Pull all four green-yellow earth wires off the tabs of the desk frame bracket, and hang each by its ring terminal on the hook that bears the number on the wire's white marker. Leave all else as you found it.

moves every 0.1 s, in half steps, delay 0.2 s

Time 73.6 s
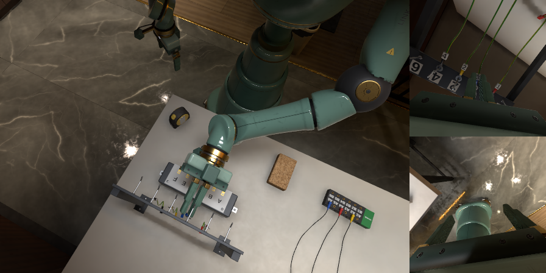C570 R468682395500600500447500585110e463578449 L490642254457518411587534465009e576596312

hold
hold
hold
hold
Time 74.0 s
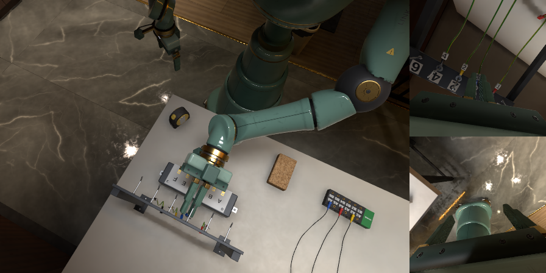C570 R468682395500600500447500585110e463578449 L490642254457518411587534465009e576596312

hold
hold
hold
hold
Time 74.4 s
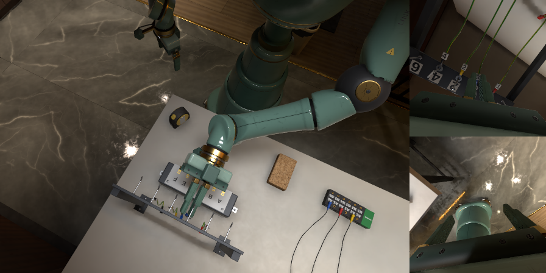C570 R468682395500600500447500585110e463578449 L490642254457518411587534465009e576596312

hold
L502498499500500500517
hold
hold
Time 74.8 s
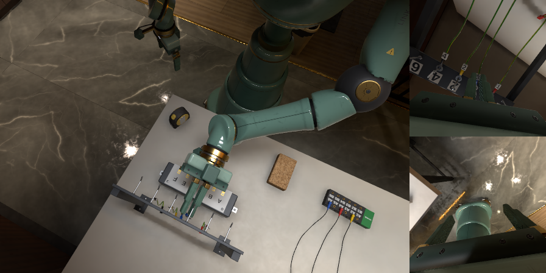C570 R468682395500600500447500585110e463578449 L491641254457518411587534465014e576596312

L501500502
L503498508
L510496520504500499500
L517492534511500494500
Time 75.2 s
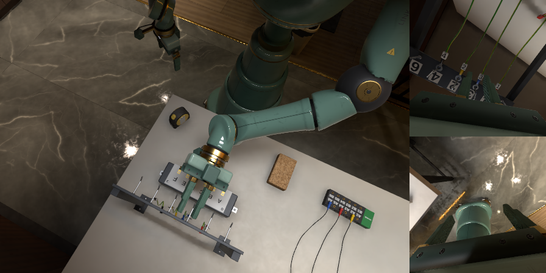C570 R468682395500600500447500585110e463578449 L491641255457519412587534465026e577596312

L525488550516500492500
L533484565518500491500
L537484578522500490500e548498491
L536484579524498489500e538498494
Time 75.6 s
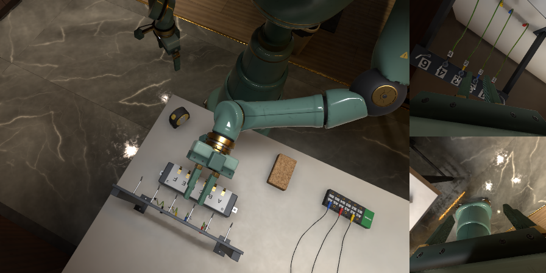C570 R468682395500600500447500585110e463578449 L497639268459532415589533469026e586596309

L532484569520498490500
L526488554516500492500
L518492536511500494500
L511494524
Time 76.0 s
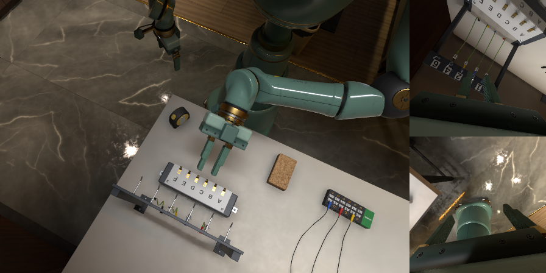C570 R468682395500600500447500585110e463578449 L504636281461547421591531473026e594596309

L504498511504500499500
L501500502502500499500
hold
hold
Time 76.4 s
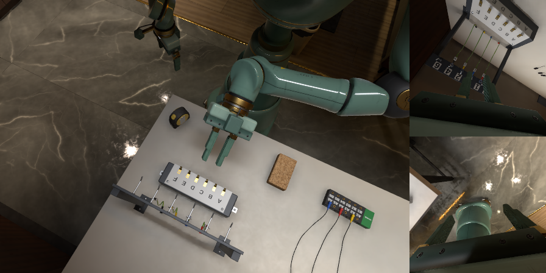C570 R468682395500600500447500585110e463578449 L505636283462549422592530474026e595597309

hold
hold
hold
hold
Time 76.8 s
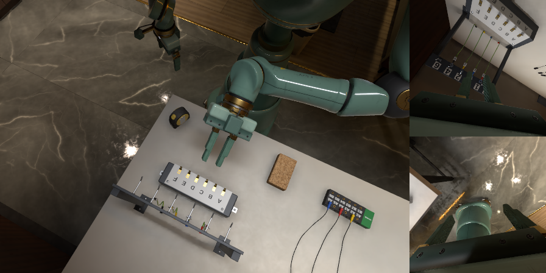C570 R468682395500600500447500585110e463578449 L505636283462549421592530474026e595597309

hold
hold
hold
hold
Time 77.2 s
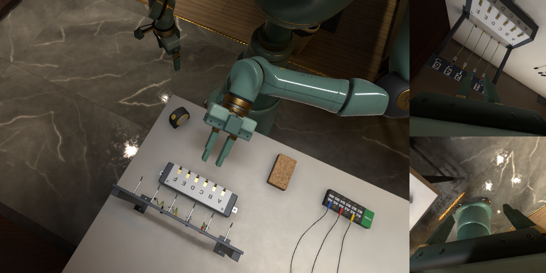C570 R468682395500600500447500585110e463578449 L505636283462549421592530474026e595597309

done
